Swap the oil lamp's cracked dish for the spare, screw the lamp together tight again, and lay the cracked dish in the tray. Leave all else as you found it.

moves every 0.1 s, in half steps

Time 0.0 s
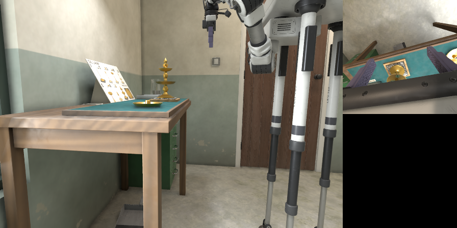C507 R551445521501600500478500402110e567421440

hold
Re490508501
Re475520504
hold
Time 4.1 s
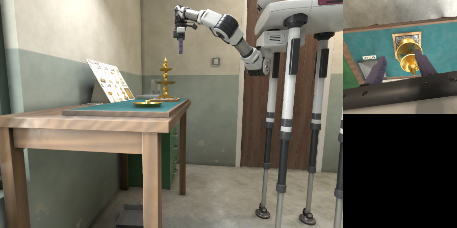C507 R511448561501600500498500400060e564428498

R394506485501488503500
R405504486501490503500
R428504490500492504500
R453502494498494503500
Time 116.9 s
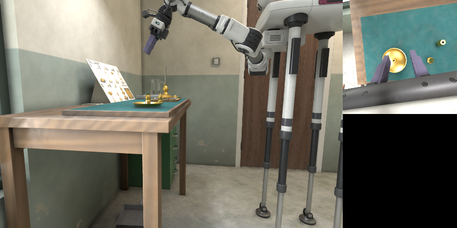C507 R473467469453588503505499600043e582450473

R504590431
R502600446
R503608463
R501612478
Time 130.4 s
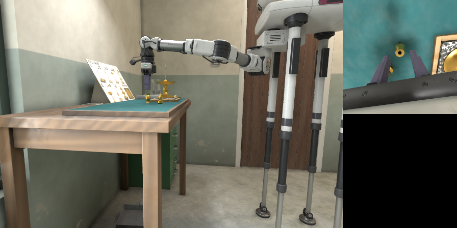C507 R469504515500600500505500600043e556457494

R500530500
R501546498
R500550500e501530494
R500546500e497530496
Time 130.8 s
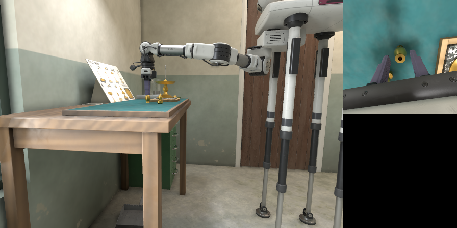C507 R469512515500600500505500600043e556461493

R500536500
R500520500
hold
hold
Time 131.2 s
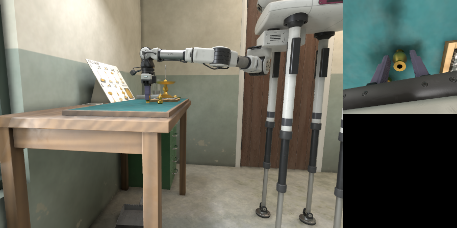C507 R469517515500600500505500600043e556464493

R500498500500500500475
hold
hold
hold
hold
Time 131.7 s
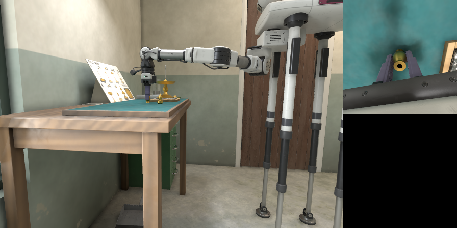C507 R469517515500600500505500600027e556464493

hold
R498498499
R500486500
R500466500
R500434500
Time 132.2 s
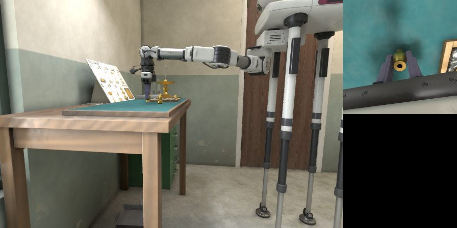C507 R469515515500600500505500600027e556462493

R502408501
R501392503
R503388504
R506388510
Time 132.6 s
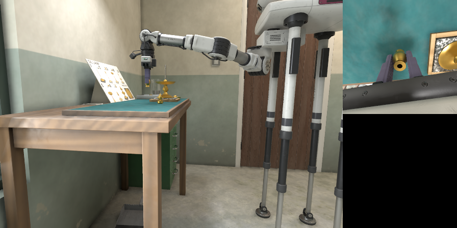C507 R469493515500600500505500600027e556452496

R511388517
R516392529
R522396539
R530406553
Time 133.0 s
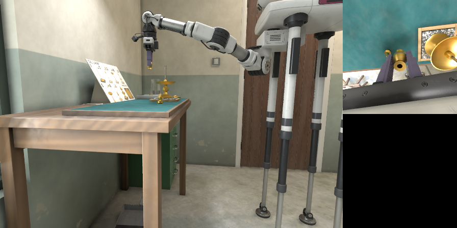C507 R472470521500600500505500600027e556440502

R538418567
R545436580
R547452588
R550468594
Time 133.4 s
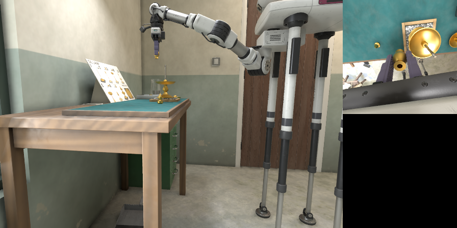C507 R481456537500600500505500600027e557432504

R552484595
R546508585e496506503
R535530568
R520540538
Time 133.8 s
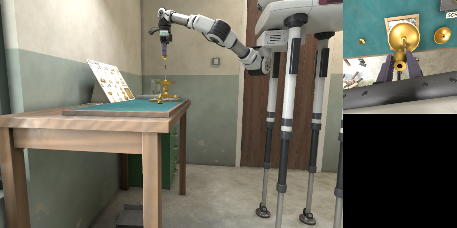C507 R490456554500600499505501600027e557432505

R507536513
R500522500
hold
R500500500
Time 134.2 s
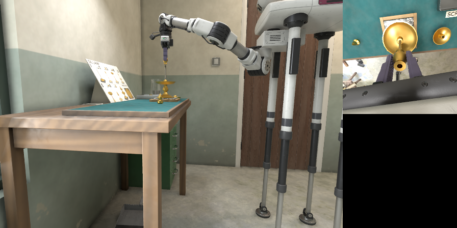C507 R491461556500600500505500600027e557435503

hold
hold
R500504500
R502506501
R502508501
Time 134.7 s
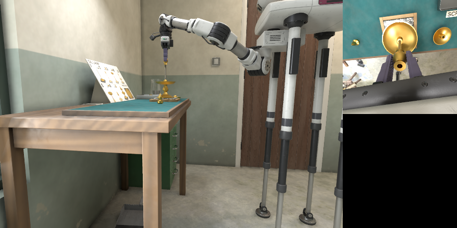C507 R491462556500600500505500600027e557435503

R501510498
R501510498
R500512500
R500510500
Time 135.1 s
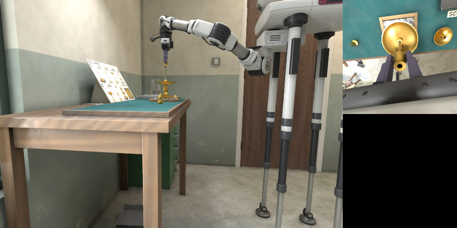C507 R491465556500600500505500600027e557436502

R500510500
R500510500
R500510500
R500510500
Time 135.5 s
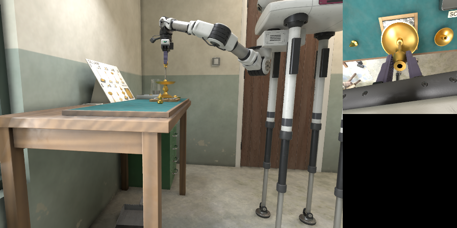C507 R491466556499600500505500600027e557437502

R500514500
R500500500500500500500
hold
hold
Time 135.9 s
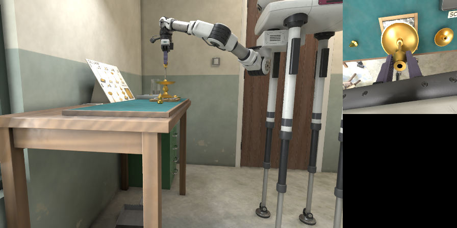C507 R491466556499600500505500600027e557437501

hold
R500498500
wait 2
R500504500499500497500
R500510500
R500510500
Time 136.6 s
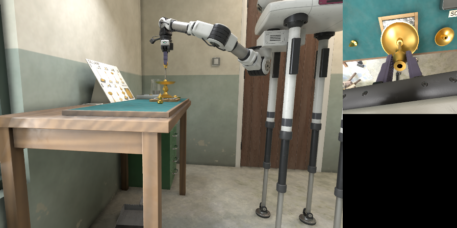C507 R491467556500600500505500600027e557438502

hold
hold
R500514500
R500532500
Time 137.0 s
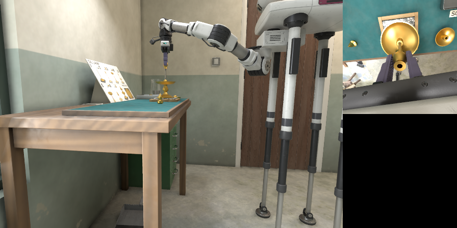C507 R491469556500600500505500600027e557438501

R500548500
R500556500
R500554500
R498546499
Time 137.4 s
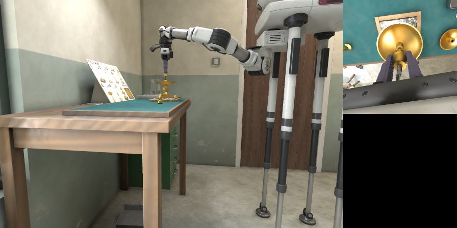C507 R491480556501600500505500600027e556444499

R500528500
R500514500
R500508500
R500506500
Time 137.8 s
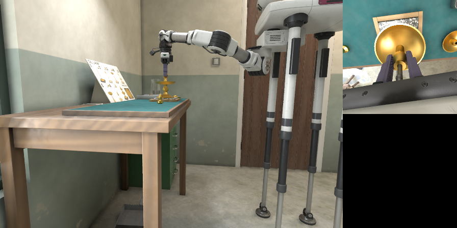C507 R491485556500600500505500600027e556446498

hold
R500502500
hold
hold
R500504500500500500517
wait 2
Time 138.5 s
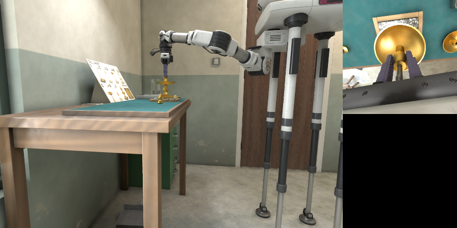C507 R491485556500600500505500600034e557446497

hold
hold
hold
R500492500
R500482500
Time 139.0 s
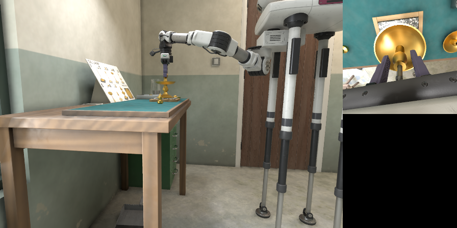C507 R491485556500600500505500600044e557446497

R502462501
R502442501
R500426500
R500416500
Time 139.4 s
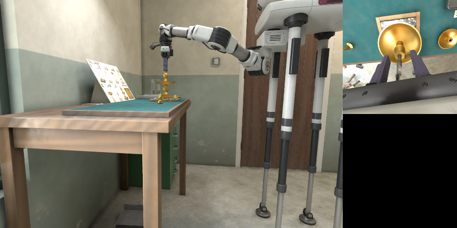C507 R491476556500600500505500600044e557440500

R506416515500500500495
R514422537
R522446563
R528476585
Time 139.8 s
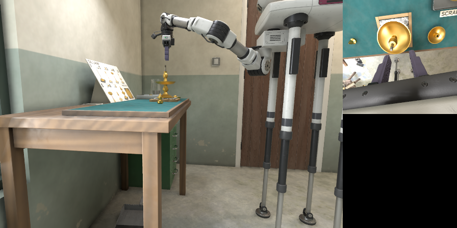C507 R494458563500600500505500600039e556432507

R532504595
R532520598
R530532594
R528544589e475520536
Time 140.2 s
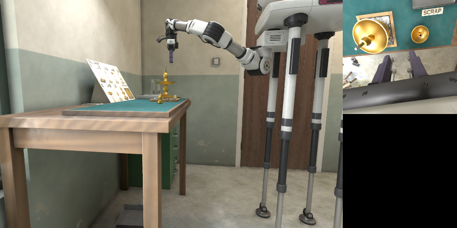C507 R500461583500600499505501600039e552431516

R527560579
R523574570
R519584556
R514592545
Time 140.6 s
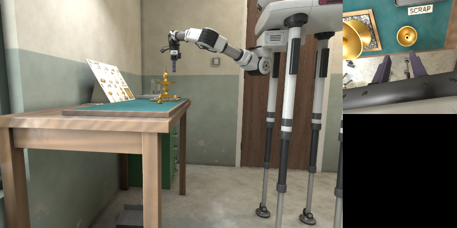C507 R505476598500600499505501600039e547437522

R509598533
R506600522
R505598512
R502594505
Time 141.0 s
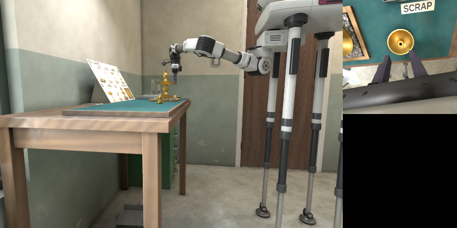C507 R507497604500600499505501600039e544446522

R499578502
R500554500
R500528500
R500510500
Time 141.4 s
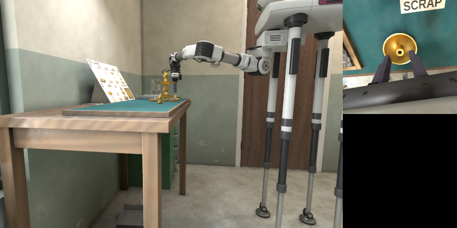C507 R507509604500600499505501600039e543452521

R500502500
hold
hold
R500508500
R500518500
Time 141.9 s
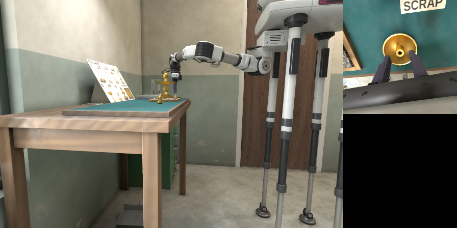C507 R507510604500600500505500600039e543453521

R498528499
R498532499
R500530500
R500522500
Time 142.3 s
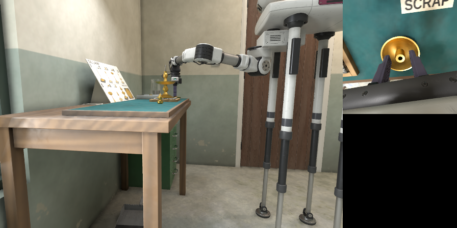C507 R507515604500600499505501600039e542455521

R500512500
hold
hold
R500500500500500500473
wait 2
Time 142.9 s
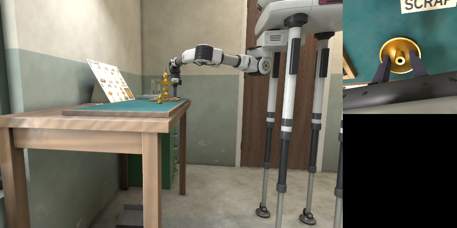C507 R507518604500600500505500600038e542456521

hold
hold
hold
R500498500
R500486500
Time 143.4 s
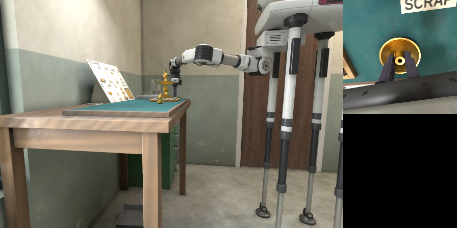C507 R507518604500600500505500600021e542456521

R500468500
R500442500e504482497
R500420500e505472498
R501404498e508458502
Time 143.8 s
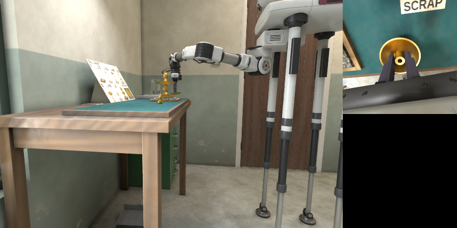C507 R507507604500600500505500600021e543452521

R501396498e510450506
R498394495
R498394487
R495396476
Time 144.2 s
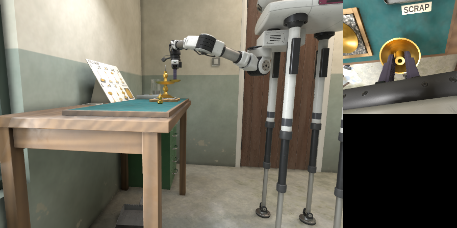C507 R507488603500600500505500600021e545442522

R489400466
R482408454
R480418441
R476430427
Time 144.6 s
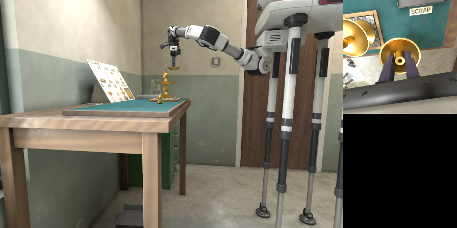C507 R503465593500600500505500600021e549433520

R474442419
R470454410
R467466406
R467480404
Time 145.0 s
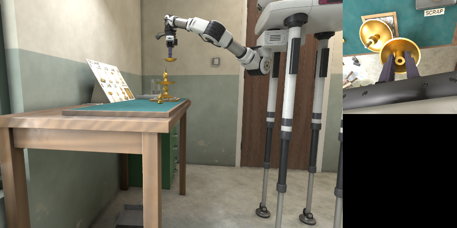C507 R497455575500600500505500600021e554430513

R468492405
R472512418
R479532440
R488540468
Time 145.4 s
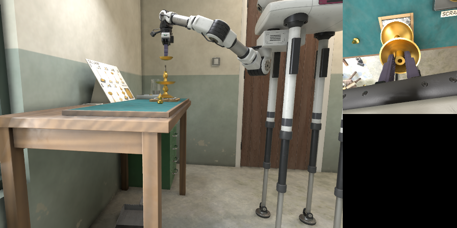C507 R492457557500600500505500600021e557432505

R497532489
R501518498
hold
hold
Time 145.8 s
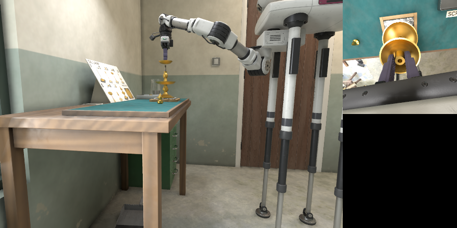C507 R491462556500600500505500600021e557435503

hold
R499500502
R499504502
R499508502
R500510500
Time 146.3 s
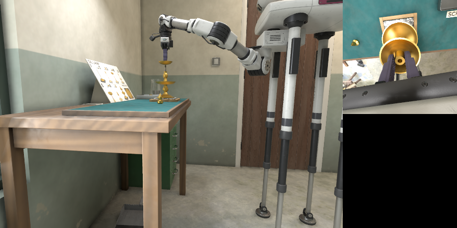C507 R491463556500600500505500600021e557435503

R500510500
R500512500
R500512500
R500510500
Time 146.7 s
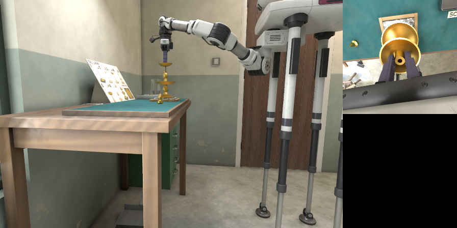C507 R491466556500600500505500600021e557436502

R500510500
R502510501
R500510500
R500516500
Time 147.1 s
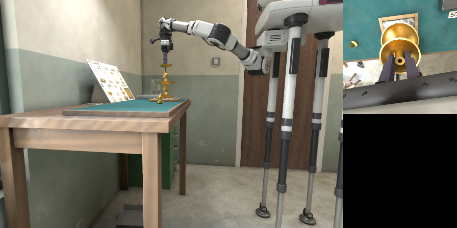C507 R491467556500600500505500600021e557437502

R500500500500500500500
hold
hold
hold
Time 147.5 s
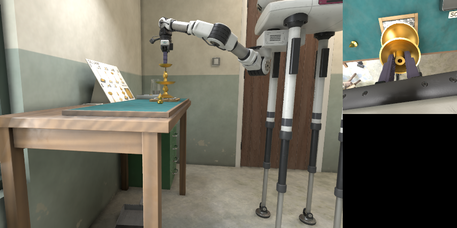C507 R491467556500600500505500600021e557437502

hold
hold
R500506500501500498500
R500512500
hold
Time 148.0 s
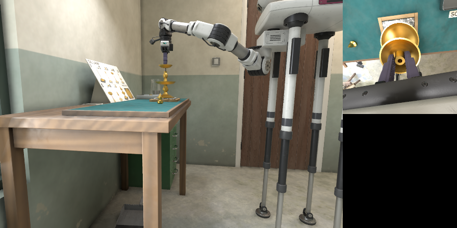C507 R491468556500600500505500600021e557437502

R500504500
hold
hold
R500504500
